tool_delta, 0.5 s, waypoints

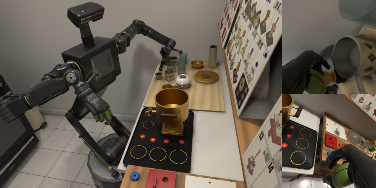R -227 572 668, -1 100 0, 81 1 -58, 18, tips 15 30 124, 23 63 126, 6 63 125, -10 40 66, -21 39 60. L 99 774 1634, -50 86 11, -23 -1 -97, 28, tips 15 -17 124, 15 -77 125, 6 -44 74, -10 -40 66, -21 -39 60. Base. Camera 827, -7 56 82, 99 12 0

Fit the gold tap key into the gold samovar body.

R500500500500500500501t500500499i500500500m500500500r500500500l500500500 L500501501500501500492t500495500i500505500m500500501r499500500l500500500 B500500500
